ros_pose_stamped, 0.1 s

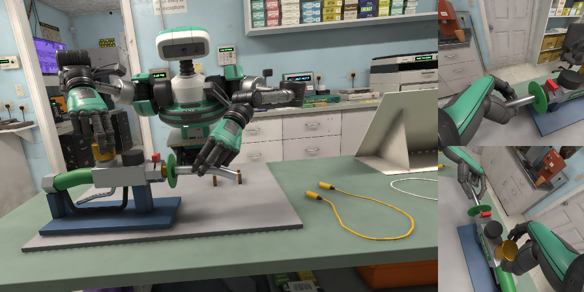R 664 -159 205, -2 -4 -100, 83 55 -4, 51, tips 15 14 124, 24 79 125, 6 79 125, -10 39 65, -21 39 59. L 676 60 132, 3 -60 -80, -100 5 -7, 14, tips 16 -31 124, 24 -60 125, 7 -61 125, -10 -42 56, -22 -42 51. Base. Camera 1233 111 329, -97 0 -26, 2 100 -9
right_pose: {position: {x: 0.6637, y: -0.1595, z: 0.2054}, orientation: {x: 0.473, y: 0.881, z: -0.020, w: 0.001}}
right_gripper: {position: 0.0507}
right_thumb: {thumb_x: 0.0148, thumb_y: 0.0135, thumb_z: 0.1245}
right_index: {index_x: 0.0242, index_y: 0.0790, index_z: 0.1252}
right_middle: {middle_x: 0.0059, middle_y: 0.0794, middle_z: 0.1251}
right_ring: {ring_x: -0.0096, ring_y: 0.0392, ring_z: 0.0645}
right_little: {little_x: -0.0209, little_y: 0.0392, little_z: 0.0591}
left_pose: {position: {x: 0.6758, y: 0.0605, z: 0.1323}, orientation: {x: 0.645, y: -0.695, z: 0.241, w: 0.204}}
left_gripper: {position: 0.0145}
left_thumb: {thumb_x: 0.0158, thumb_y: -0.0315, thumb_z: 0.1239}
left_index: {index_x: 0.0244, index_y: -0.0604, index_z: 0.1253}
left_middle: {middle_x: 0.0068, middle_y: -0.0615, middle_z: 0.1253}
left_ring: {ring_x: -0.0105, ring_y: -0.0424, ring_z: 0.0560}
left_little: {little_x: -0.0220, little_y: -0.0420, little_z: 0.0507}
base: {forward: 0.0000, left: 0.0000, turn_left: 0.000}

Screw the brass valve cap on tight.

right_pose: {position: {x: 0.6636, y: -0.1601, z: 0.2059}, orientation: {x: 0.250, y: 0.968, z: -0.014, w: 0.002}}
right_thumb: {thumb_x: 0.0150, thumb_y: 0.0131, thumb_z: 0.1245}
right_index: {index_x: 0.0242, index_y: 0.0792, index_z: 0.1252}
right_middle: {middle_x: 0.0059, middle_y: 0.0795, middle_z: 0.1251}
right_ring: {ring_x: -0.0096, ring_y: 0.0402, ring_z: 0.0655}
right_little: {little_x: -0.0207, little_y: 0.0392, little_z: 0.0594}
left_pose: {position: {x: 0.6759, y: 0.0604, z: 0.1320}, orientation: {x: 0.645, y: -0.696, z: 0.241, w: 0.204}}
left_gripper: {position: 0.0000}
left_thumb: {thumb_x: 0.0192, thumb_y: -0.0633, thumb_z: 0.1095}
left_index: {index_x: 0.0211, index_y: -0.0437, index_z: 0.1189}
left_middle: {middle_x: 0.0054, middle_y: -0.0446, middle_z: 0.1171}
left_ring: {ring_x: -0.0107, ring_y: -0.0426, ring_z: 0.0559}
left_little: {little_x: -0.0213, little_y: -0.0412, little_z: 0.0514}
base: {forward: 0.0001, left: 0.0000, turn_left: 0.000}
